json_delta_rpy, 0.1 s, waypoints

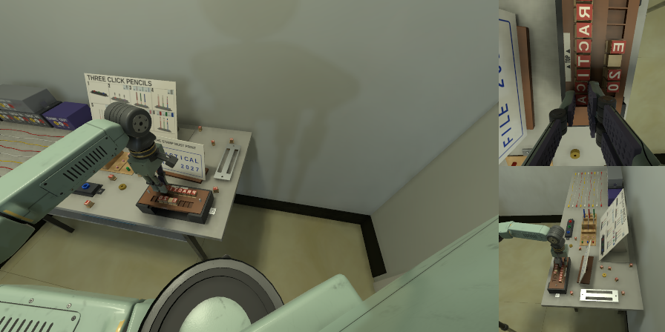R 658 94 866, -1 7 -100, -83 56 4, 15. Base. Camera 227 -32 1345, 61 -27 -75, -41 -91 0

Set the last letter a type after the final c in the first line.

{"arm": {"position": {"x": -0.4, "y": 2.4, "z": -5.2}, "rotation": {"roll": -3.5, "pitch": -0.2, "yaw": 0.0}, "grip": 0.00}, "base": {"forward": 0.1, "left": 0.3, "turn_left": 0.0}}
